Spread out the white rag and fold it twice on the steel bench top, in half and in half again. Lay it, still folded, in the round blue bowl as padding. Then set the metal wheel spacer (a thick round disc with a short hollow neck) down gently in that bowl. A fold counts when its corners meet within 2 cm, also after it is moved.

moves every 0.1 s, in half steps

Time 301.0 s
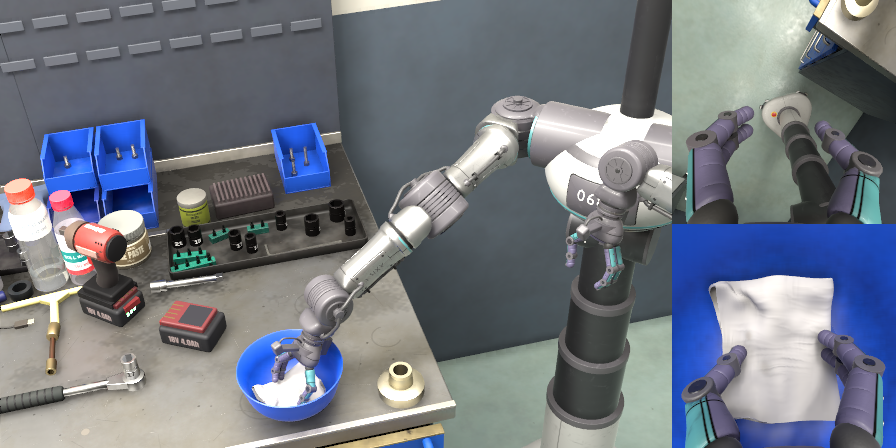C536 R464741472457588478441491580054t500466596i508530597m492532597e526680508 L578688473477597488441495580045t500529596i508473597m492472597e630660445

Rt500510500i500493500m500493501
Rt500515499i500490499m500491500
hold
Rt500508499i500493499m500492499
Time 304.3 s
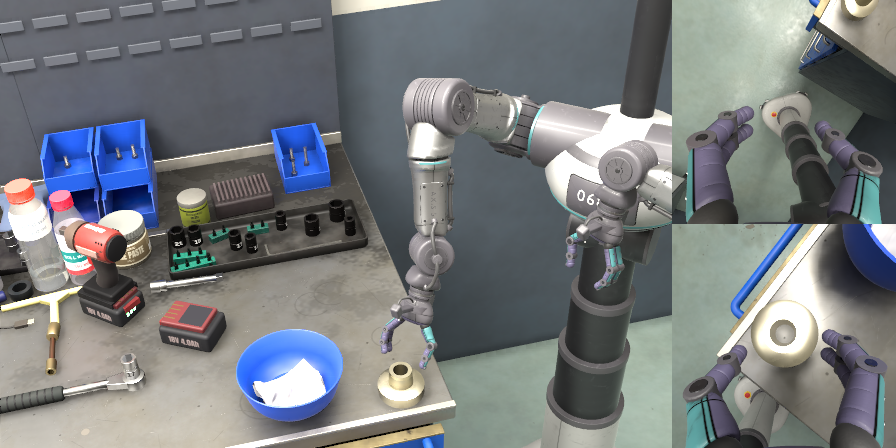C536 R511729476473588462418500558055t500466596i508533597m492533597e528642516 L578688473477597488441495580045t500529596i508473597m492472597e630660445

R487540484
R493524491
R497508496
hold
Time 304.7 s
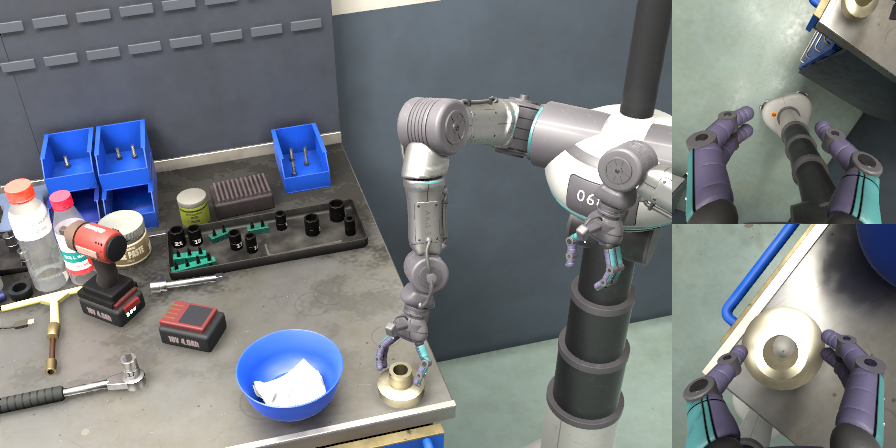C536 R509736473473588462419500558055t500467596i508532597m492533597e526648514 L578688473477597488441495580045t500529596i508473597m492472597e630660445

Rt500501500i500499500m500498500
Rt500504500i500495500m500495500
Rt500504500
Rt500504500i500495500m500495500
Ri500495500m500495500
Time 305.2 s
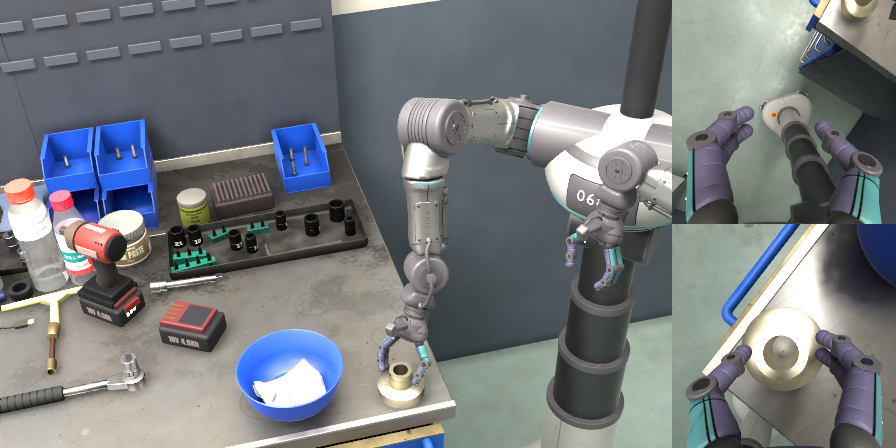C536 R509736473473588462419500558046t500470596i508528597m492528597e526648514 L578688473477597488441495580045t500529596i508473597m492472597e630660445

Rt500502500i500495500m500495500
Rt500503500i500495500m500495500
Rt500505500i500495500m500495500
Rt500505500i500495500m500495500
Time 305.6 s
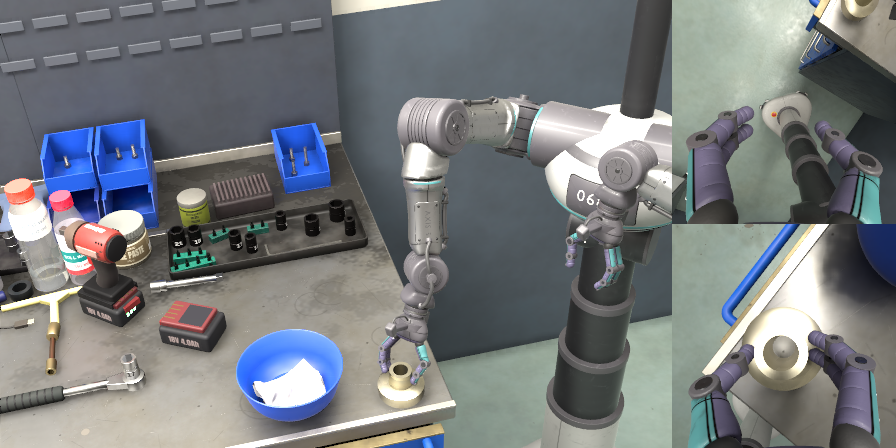C536 R509735473473588462419500558037t500474596i508522597m492522597e526648514 L578688473477597488441495580045t500529596i508473597m492472597e630660445

Rt500505500i500495500m500495500
Rt500499500i500495500m500499500
Rt500507499i500495499m500495499
Rt500522493i500485495m500484495
Rt500533484i500477490m500475490
Rt500534481i500474488m500473488
Rt500534481i500473487m500472487
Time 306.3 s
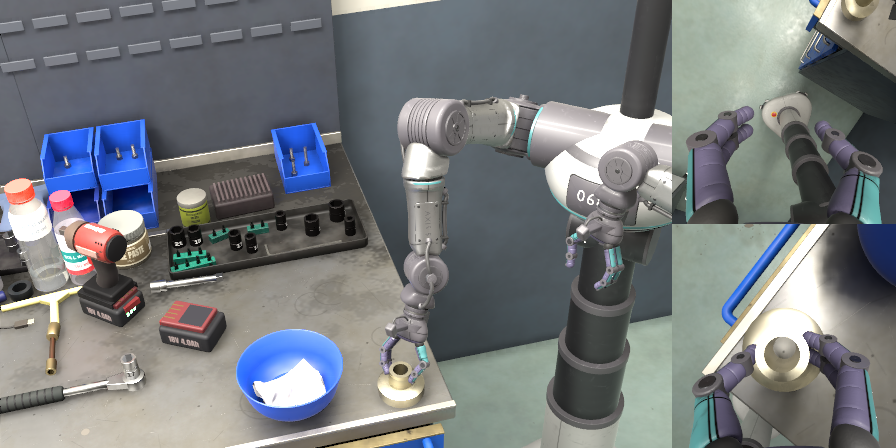C536 R509736473473588462419500558030t500478595i508518597m492520597e526648514 L578688473477597488441495580045t500529596i508473597m492472597e630660445

Rt500533482
hold
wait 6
R500480502
R502460502
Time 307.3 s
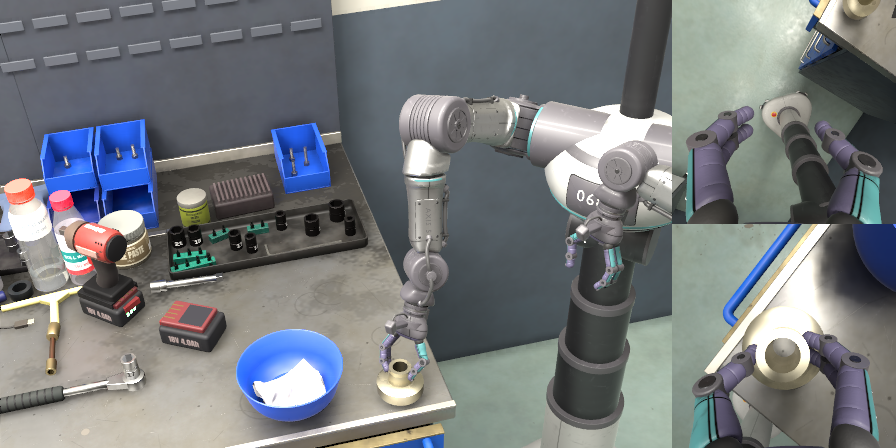C536 R509733473473588462418500558030t500478595i508518597m492520597e527647514 L577688473477597488441495580045t500529596i508473597m492472597e630660445

R502450500
R502450500
R502468502
hold
